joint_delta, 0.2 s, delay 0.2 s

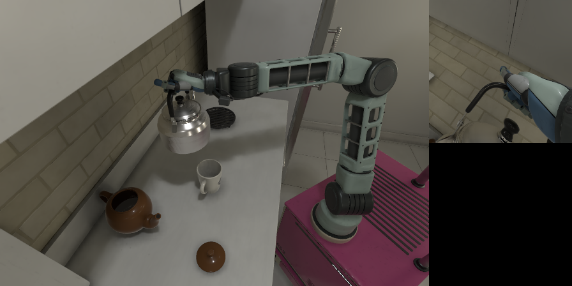R joints 119 19 107 94 85 -13 -94, 825 -393 385, 75 -25 -61, 51 -38 78, 0, tips 46 84 65, 19 33 49, 5 34 44, -10 32 39, -24 30 41. Camera 951 129 700, -34 -65 -68, -87 49 -3

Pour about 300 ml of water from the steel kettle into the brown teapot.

R604557561527523478418500t500500500i500502499m500502500r500501499l499501499
